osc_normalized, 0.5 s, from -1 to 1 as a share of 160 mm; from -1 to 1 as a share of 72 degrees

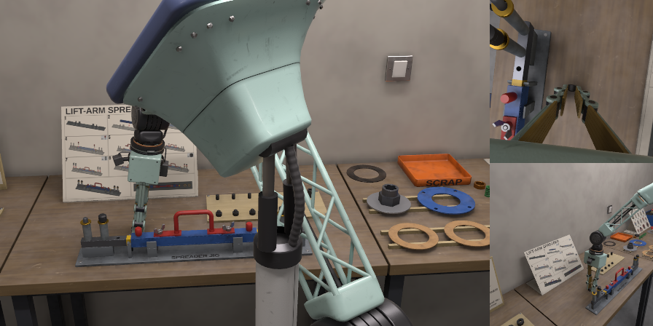R 861 58 18, 8 15 -99, 88 -47 0, 20. Base. Camera -490 549 869, 77 -48 -42, -53 -85 0

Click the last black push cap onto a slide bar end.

[-0.030, 0.116, 0.275, -0.113, 0.055, 0.045, 1.00, 0.000, 0.000, 0.000]
